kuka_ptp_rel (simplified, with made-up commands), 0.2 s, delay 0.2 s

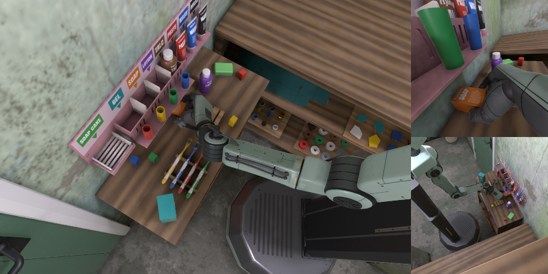R joints 16 5 69 -59 -47 139, 582 -284 780, 67 -23 -71, -31 -95 1, 36, tips 20 18 149, 20 95 150, 7 53 90, -14 49 79. Torso joints 745. Camera 504 155 1654, -3 -37 -93, -99 -11 7

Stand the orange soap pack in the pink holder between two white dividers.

PTP_REL {A1 0.00, A2 0.16, A3 -0.25, A4 -0.08, A5 0.05, A6 0.11}
GRIP(17.4)
SET_thumb({thumb_x 0.1, thumb_y 1.0, thumb_z 0.1})
SET_index({index_x 0.1, index_y -0.2, index_z 0.0})
